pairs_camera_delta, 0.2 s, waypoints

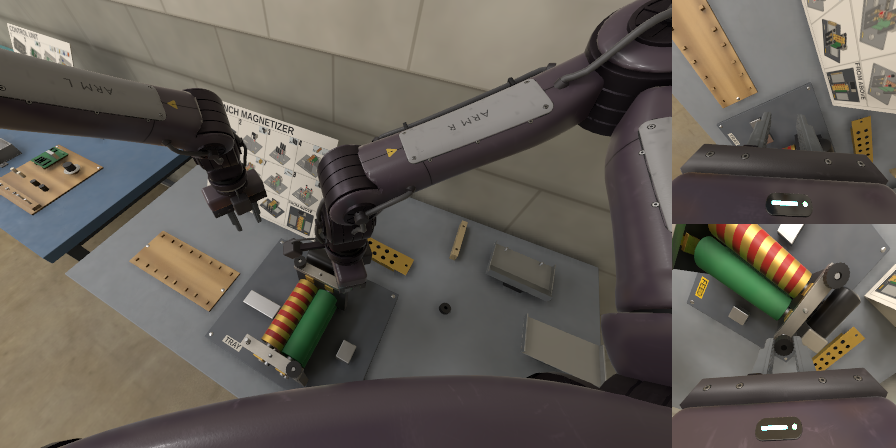R 16 113 561, 0 58 81, -23 -79 57, 26. L -204 -7 634, 0 58 81, 85 -43 31, 36. Base. Camera 1511, 0 -59 -81

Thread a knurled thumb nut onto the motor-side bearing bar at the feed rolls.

R: position x=+0 y=+2 z=+3 rotation rx=-0.3 ry=+0.4 rz=+0.0 grip=-2 | L: position x=+0 y=+0 z=+1 rotation rx=-0.3 ry=+0.7 rz=+0.4 | base forward=+0 left=+0 turn_left=+0.1
